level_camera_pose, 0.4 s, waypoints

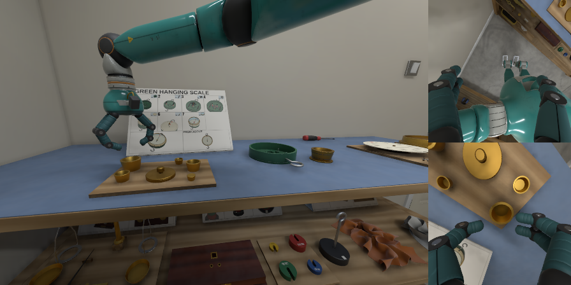R -230 100 381, 0 100 1, -65 1 -76, 50, tips 0 -34 132, 12 33 132, -12 33 132. L -296 -224 -78, 0 100 0, 77 0 64, 126, tips 0 75 145, 12 -74 147, -12 -74 147. Base. Head -40 13. Camera 174, 0 22 97, 100 0 0
R443525345500600501435501424050t500500500i500500500m500500500 L426444231500600500577500564126t500500500i500500500m500500500 B500500500 E500500

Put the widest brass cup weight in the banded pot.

R442535345500600500435500424050 E501500
